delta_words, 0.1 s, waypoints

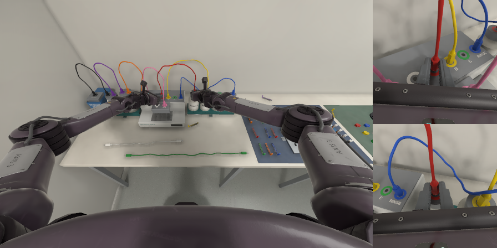R 54 497 650, -31 42 86, 94 0 34, 14. L -164 521 642, 52 42 74, 82 1 -57, 14. Base. Head 0 52. Camera 674, 0 79 61, 100 0 0

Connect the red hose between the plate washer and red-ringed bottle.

R right 1 down 19 near 1 tipright 1 close 7 L down 20 near 2 tipnear 1 close 7 B500500500 E502500
